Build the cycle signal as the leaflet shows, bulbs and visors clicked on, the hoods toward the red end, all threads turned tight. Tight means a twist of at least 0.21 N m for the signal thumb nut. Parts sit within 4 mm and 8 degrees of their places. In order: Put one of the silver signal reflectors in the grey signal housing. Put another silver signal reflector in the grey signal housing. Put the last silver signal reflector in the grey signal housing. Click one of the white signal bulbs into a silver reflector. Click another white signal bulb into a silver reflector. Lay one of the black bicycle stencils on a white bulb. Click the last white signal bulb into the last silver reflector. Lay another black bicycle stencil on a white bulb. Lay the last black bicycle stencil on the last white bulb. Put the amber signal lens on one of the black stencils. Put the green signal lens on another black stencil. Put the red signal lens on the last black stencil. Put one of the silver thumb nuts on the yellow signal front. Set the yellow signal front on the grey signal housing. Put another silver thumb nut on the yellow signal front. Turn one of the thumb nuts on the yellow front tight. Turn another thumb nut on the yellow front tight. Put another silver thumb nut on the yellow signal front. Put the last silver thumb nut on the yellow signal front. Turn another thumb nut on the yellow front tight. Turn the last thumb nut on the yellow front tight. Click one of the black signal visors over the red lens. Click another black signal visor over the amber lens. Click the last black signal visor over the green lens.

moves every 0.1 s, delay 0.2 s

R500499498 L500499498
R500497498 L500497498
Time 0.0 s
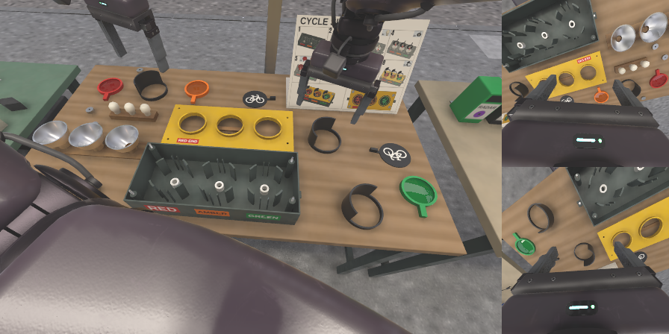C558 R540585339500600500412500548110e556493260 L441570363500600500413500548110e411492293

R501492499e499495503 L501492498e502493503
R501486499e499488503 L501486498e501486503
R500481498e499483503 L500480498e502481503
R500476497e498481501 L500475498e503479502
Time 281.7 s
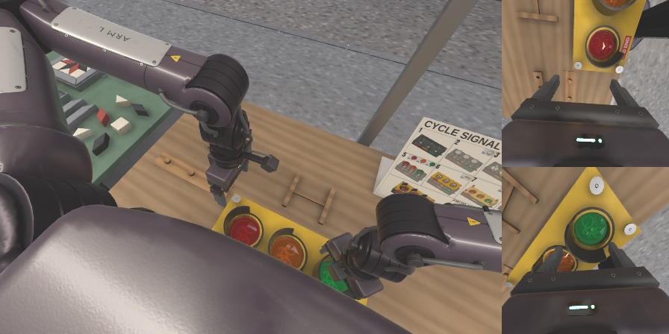C558 R550646265500600500518500402098e616549244 L488623314500600500452500412099e421531331

R513499492500537500500
R509502494500528500500
R504507497500514500500
R499513500
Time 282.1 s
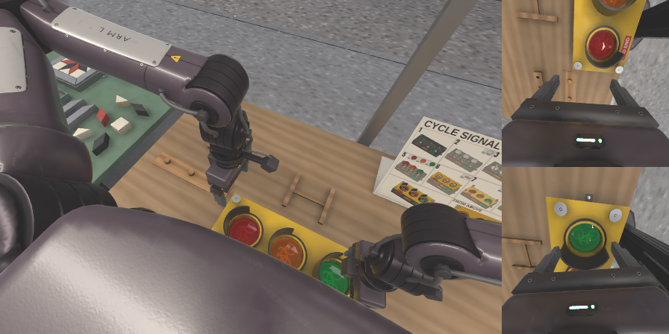C558 R556645262500600500459500409098e620550235 L488623314500600500452500412099e420531331

R494520502
R492523503
R494522502
R497519501
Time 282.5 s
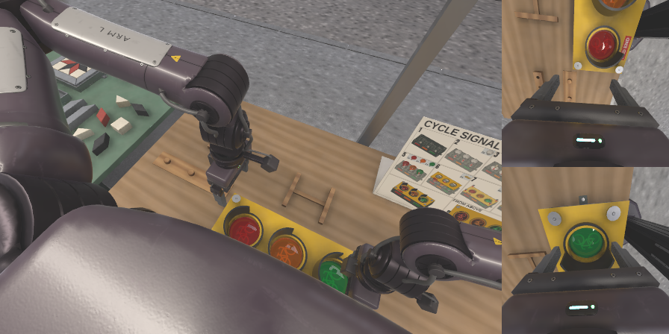C558 R555652263500600500452500412098e618555238 L488623314500600500452500412099e420531331

R499515499
R499513498
R500512498
R500515498
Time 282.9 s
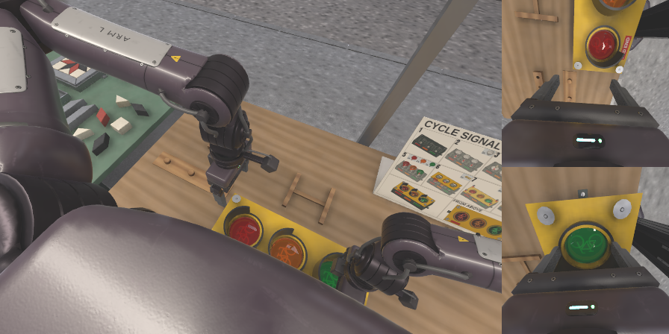C558 R554660263500600500452500412098e617559239 L488623314500600500452500412099e421531331

hold
hold
hold
hold
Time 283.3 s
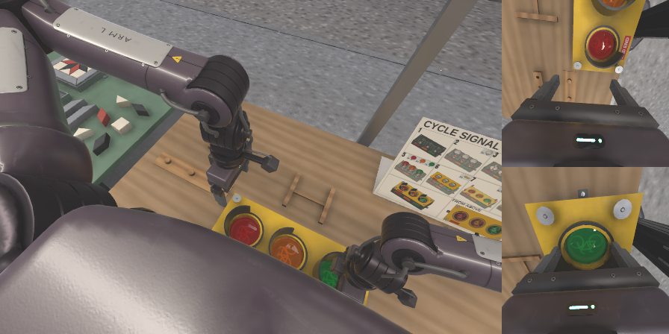C558 R555660264500600500452500412098e618559240 L488623314500600500452500412099e421531332

R500504498
R500492498
R503473499
R507457500
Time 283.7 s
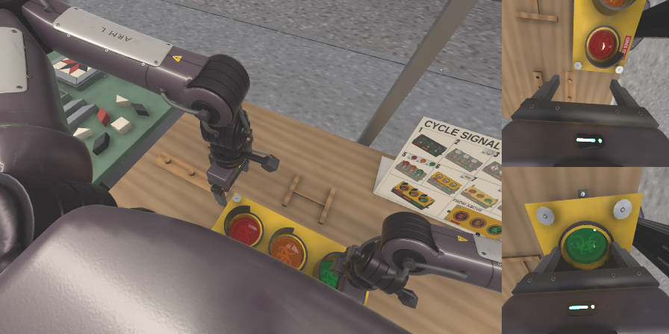C558 R554658263500600500452500412098e617559239 L488623314500600500452500412099e421531331

R514454500
R521456502e507464478
R526459504e506462473
R528462506e503465471
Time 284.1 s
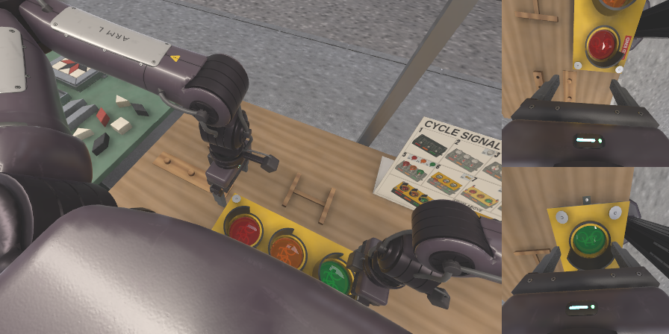C558 R561639264500600501452500412098e621546231 L488623314500600500452500412099e421531331

R527466505e501473472
R523471504e499479477
R513484501e498486488
R504495500e498494498
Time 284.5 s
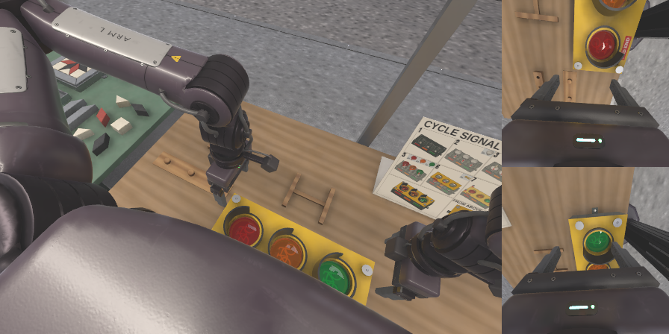C558 R572624267499600500452500412098e622533217 L488623314500600500452500412099e420531331

Re499500502
hold
hold
hold
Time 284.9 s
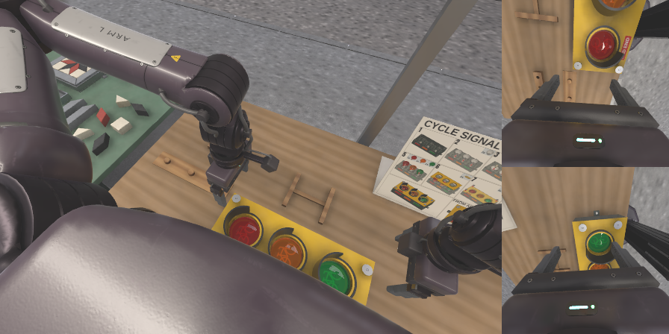C558 R573623267500600500452500412098e622532216 L488623314500600500452500412099e420531331

hold
hold
hold
hold
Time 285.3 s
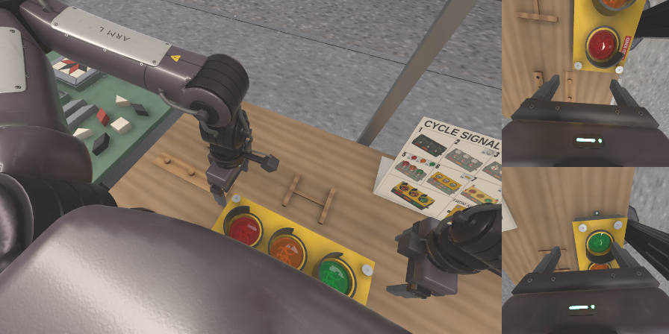C558 R573623267500600500452500412098e622532216 L488623314500600500452500412099e420531331

hold
hold
hold
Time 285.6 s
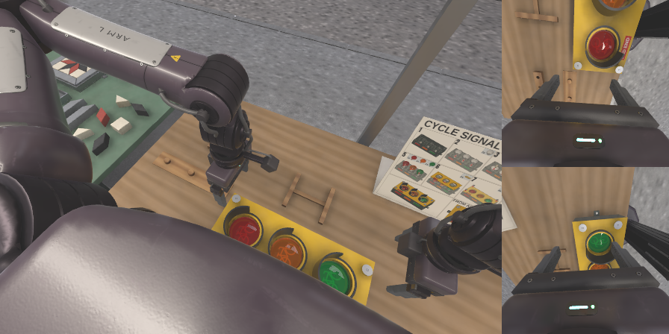C558 R573623267500600500452500412098e622532216 L488623314500600500452500412099e420531331

hold
hold
hold
hold
hold
hold
hold
hold
hold
hold
hold
hold
hold
R499499499
done
